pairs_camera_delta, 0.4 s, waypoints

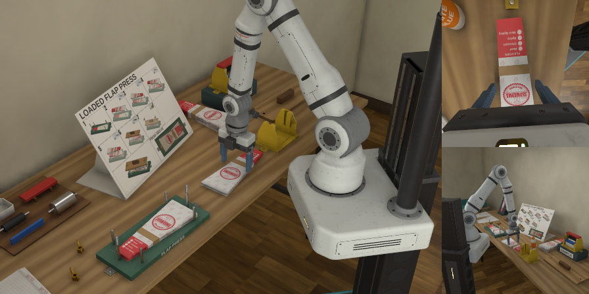R 49 51 1880, 0 82 57, 81 33 -48, 84. Base. Camera 1943, 0 -82 -57

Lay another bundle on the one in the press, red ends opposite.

position x=+0 y=+17 z=+12 grip=-3
